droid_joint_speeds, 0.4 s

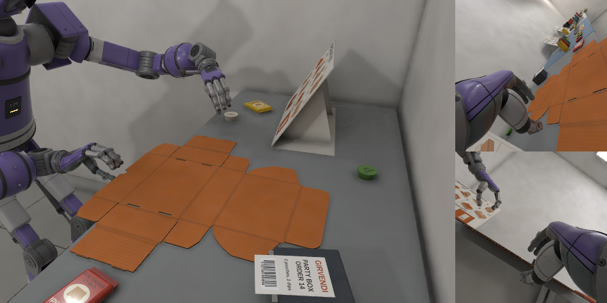R joints 68 39 -97 122 -68 -81 101, 458 -28 857, 87 17 -47, 46 9 88, 44, tips 15 17 125, 21 76 125, 4 76 125, -12 77 122. L joints 76 53 -31 87 99 -48 -50, 641 242 977, 47 -27 -84, -48 72 -50, 45, tips 15 -17 125, 21 -76 126, 4 -77 125, -12 -77 122. Torso joints 375. Base. Camera 1082 -598 1336, -39 79 -47, 90 44 0

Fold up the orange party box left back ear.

[0.03, -0.05, 0.04, -0.19, -0.06, 0.07, 0.14, 0.65, 0.000, 0.014, 0.000, 0.000, -0.015, 0.000, 0.000, -0.015, 0.000, 0.000, -0.017, 0.000, 0.00, 0.00, 0.00, 0.00, 0.00, 0.00, 0.00, 0.53, 0.000, 0.000, 0.000, 0.000, 0.000, 0.000, 0.000, 0.000, 0.000, 0.000, 0.000, 0.000, 0.000, 0.000, 0.000, 0.000]
